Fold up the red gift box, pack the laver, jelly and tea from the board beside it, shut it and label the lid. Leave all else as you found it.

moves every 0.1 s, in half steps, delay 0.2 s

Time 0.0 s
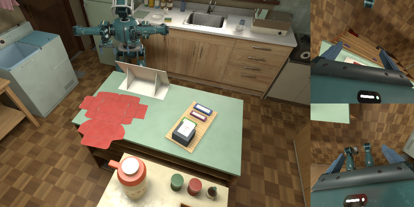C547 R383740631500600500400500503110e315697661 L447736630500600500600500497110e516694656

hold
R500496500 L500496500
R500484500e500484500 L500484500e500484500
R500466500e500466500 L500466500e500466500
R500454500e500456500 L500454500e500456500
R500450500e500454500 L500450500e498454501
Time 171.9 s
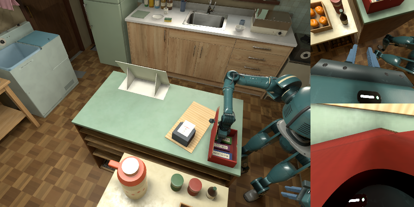C547 R602772417499600500531500595062e622697487 L648733321462582543576500565030e742698280

R520426494e503458501
R537416490
R550422489501504497500
R553438501496514493500
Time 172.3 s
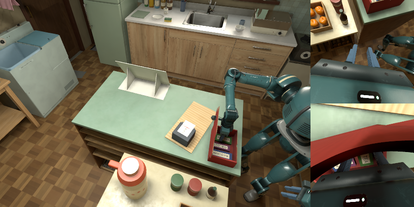C547 R603763416499600500531500595062e623692488 L648733321462582543576500565030e742698280

R549456516489526491500
R543472532483538489500
R538480540482544488500
R536484543482546488500
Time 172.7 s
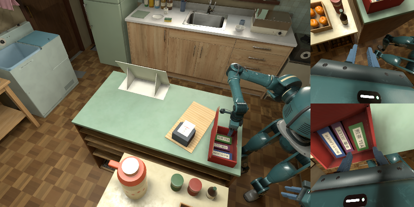C547 R614747416502600496540503591062e625686493 L648733321462582543576500565030e742698280

R532484541482544488500
R523484542481544486500
R514484546481546486497
R503484548481546489500
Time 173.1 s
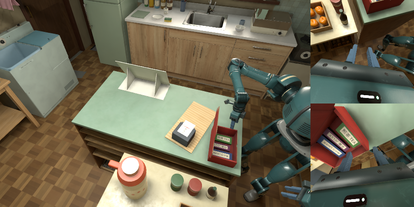C547 R622743425506598481569510572062e633688510 L648733321462582543576500565030e742698280

R494482549481546489495
R483482550482544488500
R474484548482544488494
R465484552481546489500
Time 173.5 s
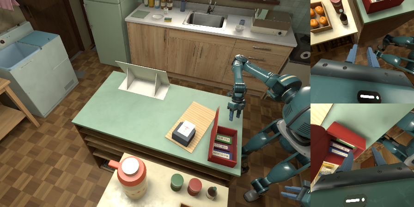C547 R623739436505593464590512542054e647692526 L648733321462582543576500565030e742698280

R459484554481544489494
R456484553482544488500
R460486548483540489494
R473490535487528492500
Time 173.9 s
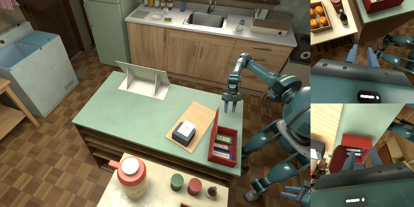C547 R616735447498587451599507508042e661695536 L648733321462582543576500565030e742698280

R482494524492518496494
hold
R497500502500502500500
hold
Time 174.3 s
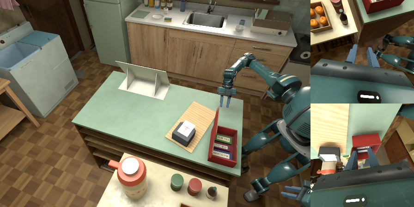C547 R610733456491582443599500485030e668697539 L648733321462582543576500565030e742698280

R500500500
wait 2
B500501498
B500505493
B502510484
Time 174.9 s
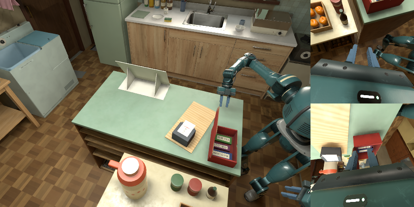C547 R610733456491582443599500484030e668697539 L648733321462582543576500565030e742698280

B503516475
B504520468
B504525462
B505528456
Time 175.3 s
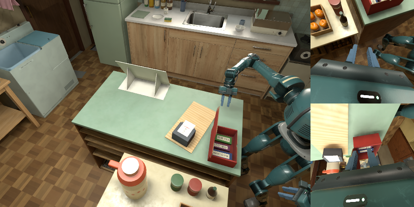C547 R613733457488582444598500479030e675697538 L643733321465582545579500561030e736698276

B507532450
B507534447
B507536444
B508536443
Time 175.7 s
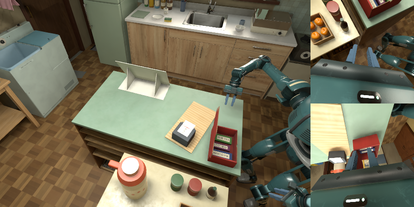C547 R620733459480582446594500466030e692697531 L632733320471582550587500550030e719698263

B508535445
B507534446
B507533447
B506531452
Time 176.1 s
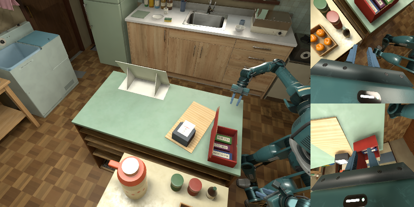C547 R630733461471582450587500450030e712697519 L617733321480582554594500534030e693698251

B505528456
B505523463
B504519470
B503515477
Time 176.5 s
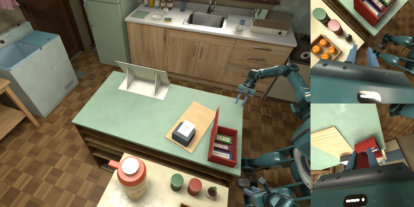C547 R638733460464582455579500438030e728697506 L606733324488582556598500520030e670698243

B501509485
B500504494
hold
hold
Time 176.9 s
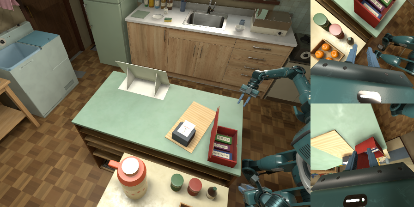C547 R641733460462582457575500434030e735697499 L601733326492582557599500514030e658698241

hold
hold
R492492491502498499500 L491498508503498501500
R481482482502496499500 L481496518506496501500
R462468468505492497500 L460492531511494502500
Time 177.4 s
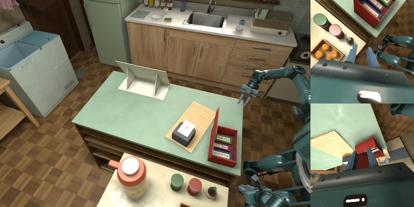C547 R641733460462582457575500434030e736697499 L601733326491582557599500515030e658698241

R449456455508488497504 L444486546518492505500
R439448444508486497500 L432484557520488506500
R437444441508486494500 L427484560522488507500
R437442441508486494500 L425484561523488506500
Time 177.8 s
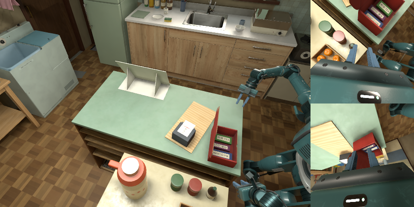C547 R634726453466584458579501438034e723694500 L593731332487577563598501519030e652699244

R434442440509486496505e393452468 L424484560524486508500
R434444440508486497500e401450460 L421488555524486508500
R435442442508486497503 L418492550525486510500
R434442440508486497500 L420496550525486510500
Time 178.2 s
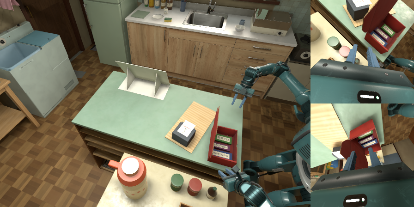C547 R620714440474588460585501447039e699685496 L577727346478564573596501528030e641702251

R434442440509486496500 L430500551521488510500e462516540
R434442440511484498500 L459498554513492506500e467508536
R435442442509486499505 L488498551507496503500e474502529
R435444442508486497500 L500500533e487496513
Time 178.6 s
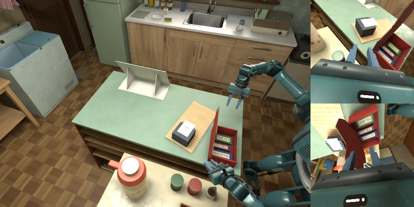C547 R605701427481591462590501457042e678675483 L561726357468549581593501537030e632706260

R436450439508488497503 Le494500506
R445476431507490500500
R457506428
R471524442501498502500
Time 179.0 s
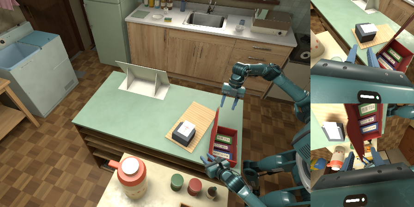C547 R591690414488593466595500468050e662667461 L559726364466546582592501538030e628706263

R481526460
R491516479
R498506494500500500500
hold
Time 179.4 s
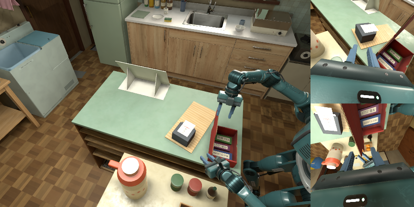C547 R585693401489594467596501470050e655667449 L559726364466546582592501538030e629706263

hold
R497506499
R494516502499500498500
R489532502498502494500
